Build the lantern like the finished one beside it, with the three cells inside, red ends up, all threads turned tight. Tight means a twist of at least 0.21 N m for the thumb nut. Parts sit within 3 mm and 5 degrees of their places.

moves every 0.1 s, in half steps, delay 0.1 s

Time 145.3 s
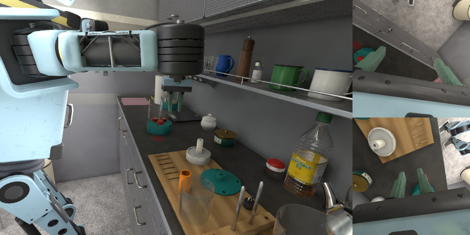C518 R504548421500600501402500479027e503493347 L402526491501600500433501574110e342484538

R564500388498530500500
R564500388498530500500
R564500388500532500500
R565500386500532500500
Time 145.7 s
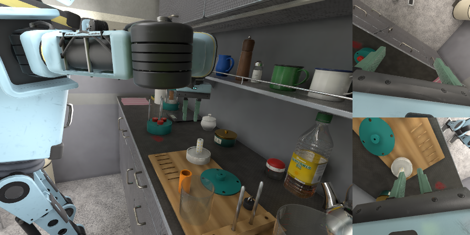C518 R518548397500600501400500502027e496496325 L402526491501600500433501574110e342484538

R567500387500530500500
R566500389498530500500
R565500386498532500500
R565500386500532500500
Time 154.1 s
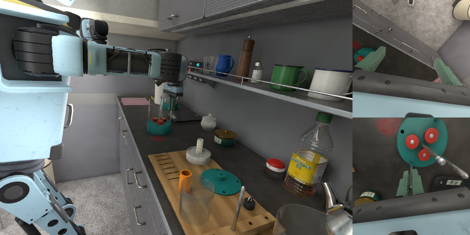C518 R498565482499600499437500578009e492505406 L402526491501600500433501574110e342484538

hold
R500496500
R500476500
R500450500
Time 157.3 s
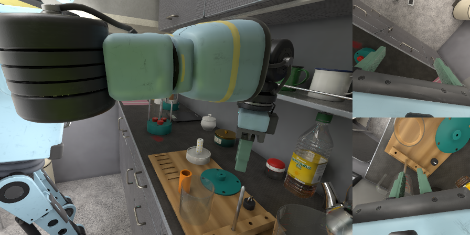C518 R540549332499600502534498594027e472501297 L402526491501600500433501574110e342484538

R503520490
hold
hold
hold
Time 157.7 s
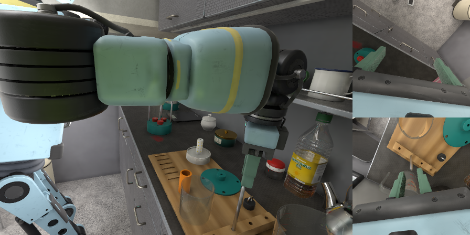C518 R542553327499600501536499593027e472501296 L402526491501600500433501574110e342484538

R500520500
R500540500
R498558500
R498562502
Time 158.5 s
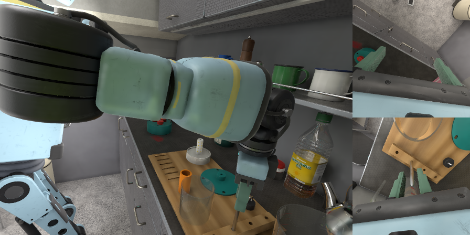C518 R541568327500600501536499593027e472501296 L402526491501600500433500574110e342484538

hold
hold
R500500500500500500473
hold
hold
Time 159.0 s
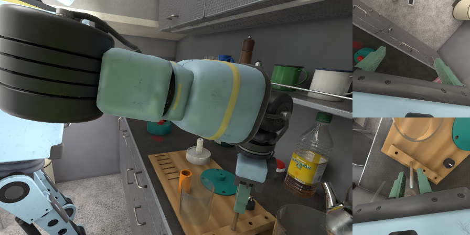C518 R541569327500600501536499593027e472501296 L402526491501600500433500574110e342484537

hold
hold
hold
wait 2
R500476500
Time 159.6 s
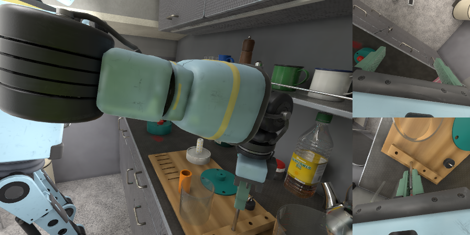C518 R541569327500600501536499593007e472501296 L402526491501600500433500574110e342484538

R500454504
R497448528500504500500
R496454560500506500500
R494470594500508500500
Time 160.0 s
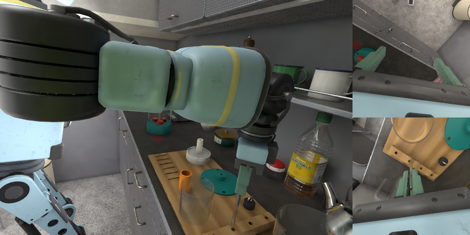C518 R541560331500600501537499593007e472501296 L402526490501600500433500574110e342484538

R489488618500512500500
R484496625500512500500
R479496622500512500500
R471494622502512500500
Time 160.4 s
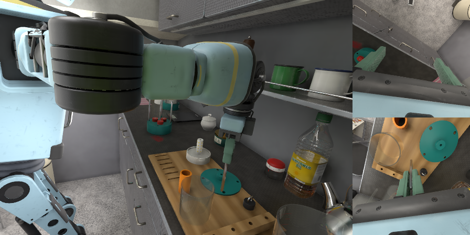C518 R538557356500600501545499590007e480501303 L402526491501600500433500574110e342484538

R465494619502512502500
R455494618500512502500e542494555
R449494613500514500500
R446492609500514500500
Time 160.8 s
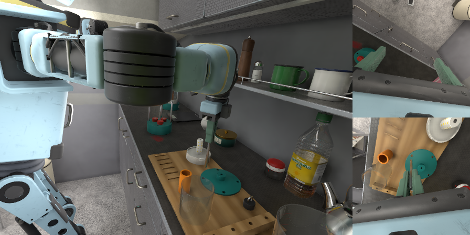C518 R530556381500600500553500585007e489501314 L402526491501600500433500574110e342484537

R442496606500512500500
R440494608502512500500
R438494610502512502500e536492580
R440492610500512502500e533488588
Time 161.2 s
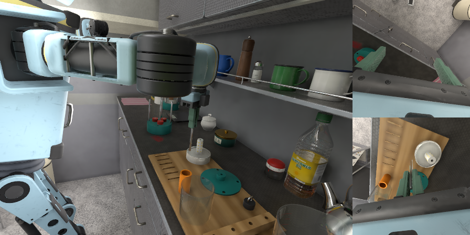C518 R518555404500600500561500580007e497500328 L402526491501600500433500574110e342484537

R442492606500512500500e528492594
R440492608500512500500e521494599
R440496608500512500500e517496604
R440492610502512500500e508494608
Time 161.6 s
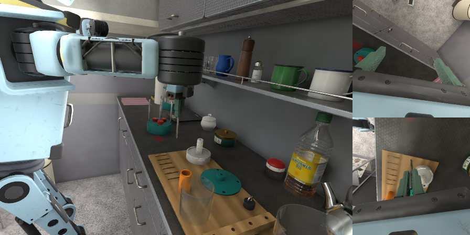C518 R505553428499600499567501574007e503498349 L402526491501600500433500574110e342484538

R440496606500512500500e502496609
R438494608500512500500e494494612
R438496606500512500500e486496611
R445494601502512500500e477496602
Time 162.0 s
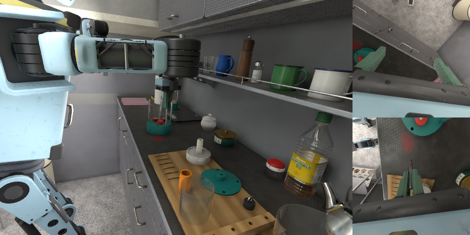C518 R492552451499600499574501568007e504497373 L402526491501600500433500574110e342484538

R450500587502510500500e474498590
R468512557502506500500
R485524527
R497518510
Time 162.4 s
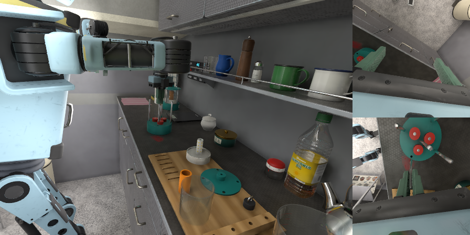C518 R483553467499600499578501563007e499497391 L402527491501600500433501574110e342484537

R500508502
hold
hold
R500506498
R500512498
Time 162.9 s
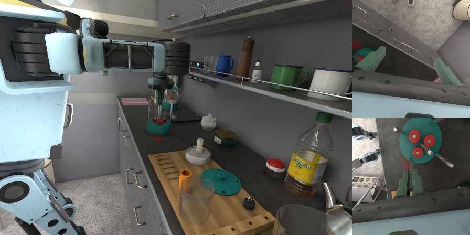C518 R483555468499600500578501563007e499498393 L402526491501600500433501574110e342484537

R500518498
R498520498
R498526500
R500528500
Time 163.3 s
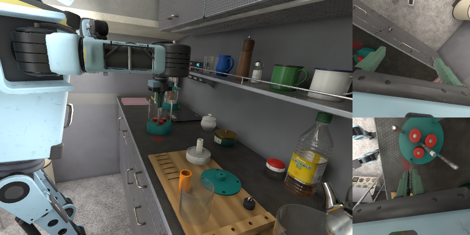C518 R483559467499600500578501563007e499500392 L402526491501600500433500574110e342484538

R500526498
R500520498
R500512500
R500506500
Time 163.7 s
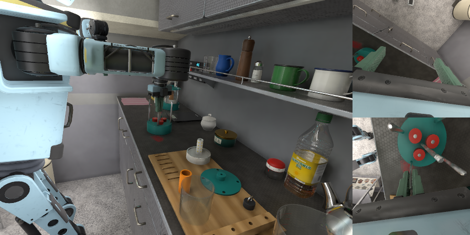C518 R483564467499600500578500563007e499503392 L402526491501600500433501574110e342484538

hold
hold
hold
R500500498500500500517
hold
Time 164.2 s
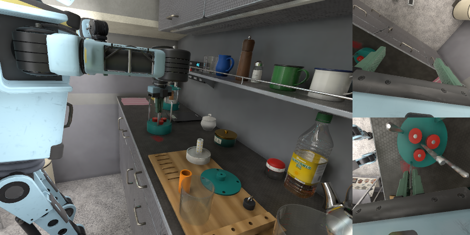C518 R483565467499600500578501563007e499503393 L402526491501600500433501574110e342484538

R500500500
hold
R500488500
R500468500
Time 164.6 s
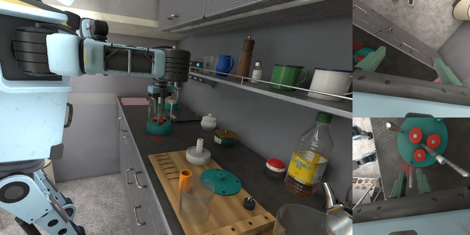C518 R483565467499600500578501563024e499503392 L402526491501600500433500574110e342484537

R502444498500500500522
R507426493498498500500e503458492
R525436475500480500500
R548476445500454500500
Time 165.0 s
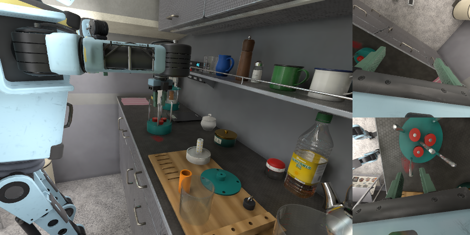C518 R484554467499600500577501563044e499498392 L402526491501600500433501574110e342484538

R569510423500436500500
R576524416500428500500
R576526416500426500500e514510411
R576528416500426500500
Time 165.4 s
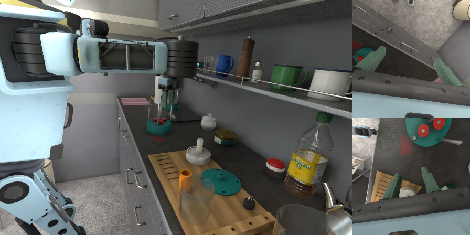C518 R496553452499600500545500589046e503498376 L403526491501600500433501574110e342484538

R576526416500428498500
R576528414500428498500
R576526414500428498500
R576526416500428500500e492506429
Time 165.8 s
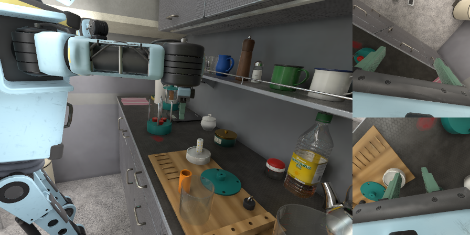C518 R512559434500600501492499600046e504501357 L402526491501600500433501574110e342484538

R571526421500430500500e490502441
R562524430500436498500
R546526451500454498500
R525530473500478500500
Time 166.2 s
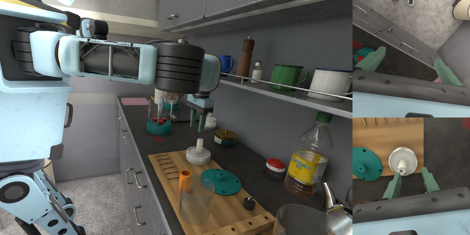C518 R527564417499600501445498584046e502502344 L402526491501600500433501574110e342484538

R509524491
R502514498
R500504500498500498500
hold
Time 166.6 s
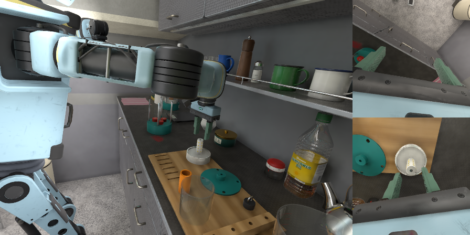C518 R531569413499600502437498578046e502504342 L402526491501600500433501574110e342484538

R500500502500500500500
hold
R500500500
R498510500
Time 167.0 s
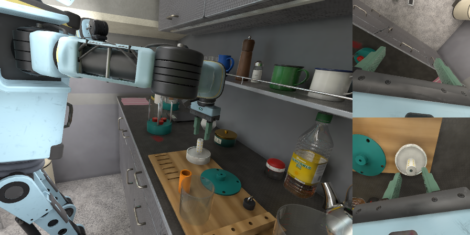C518 R531569413500600501437499578046e502504342 L402526491501600500433500574110e342484538

R498526500
R500534500498500500500
R500532498
R500522500
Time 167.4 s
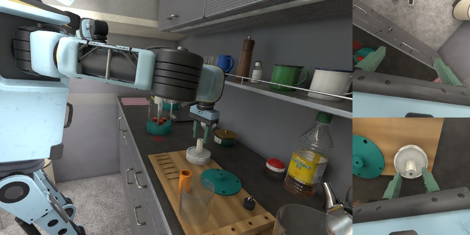C518 R530573413500600500437499578046e502506343 L402526491501600500433500574110e342484538

R500512500
R500504500
hold
R500502500500500500460
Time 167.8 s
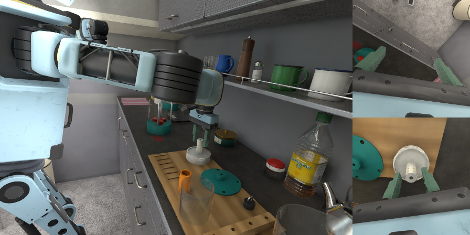C518 R530577413500600500437500578046e502507344 L402526491501600500433500574110e342484538

R500500500500500500460
R500500500500500500460
R500498500500500500472
hold
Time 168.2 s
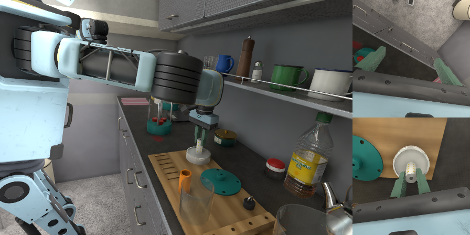C518 R530577413500600500437500578023e502507344 L402526491501600500433500574110e342484538

hold
R500500500
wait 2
R498476504
R491450513
R474432539500496500500e506472521
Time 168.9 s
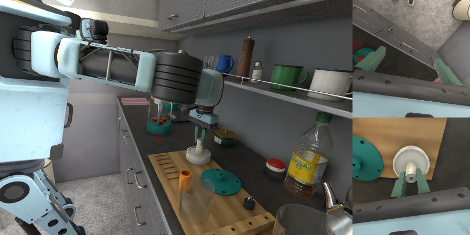C518 R530575413500600500437500578022e502507343 L402526491501600500433500574110e342484538

R455428565500492500500e509470543
R445422581500490500500e510470559
R442420586500490500500e509470567
R440420586500490500500e506468575
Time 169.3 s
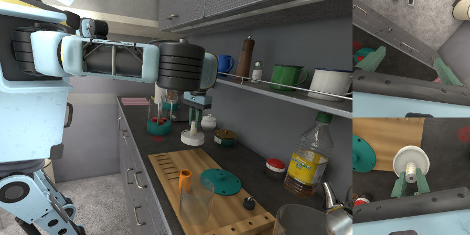C518 R522560425500600500434500575022e504501351 L402526491501600500433500574110e342484537

R440424588500490500500e501468581
R438426590500490500500e497466586
R436434594500490500500e490468593
R435442596500490500500e483470597
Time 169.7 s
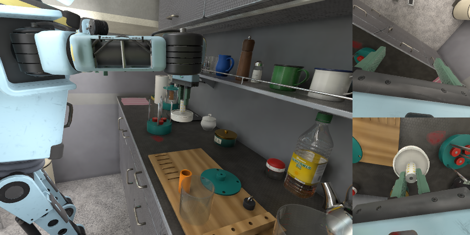C518 R509543444500600500428500570022e504494368 L402526491501600500433500574110e342484537

R435442598500490500500e475468600
R431452599500490500500e467472603
R431456599500490500500e457472602
R433466595500490500500
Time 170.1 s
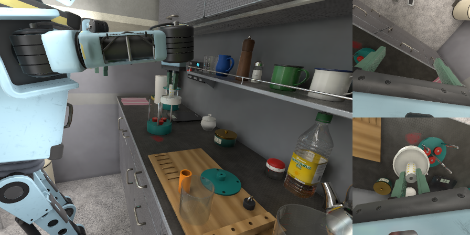C518 R495531465500600499423500564022e499487390 L402526491501600500433500574110e342484538

R443482582500492500500
R464506550502494498500
R488526519
R500528500
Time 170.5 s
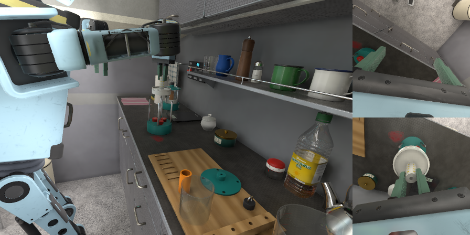C518 R483527482500600499419501559022e490485407 L402526491501600500433501574110e342484537

hold
R500502500
R500500500
hold
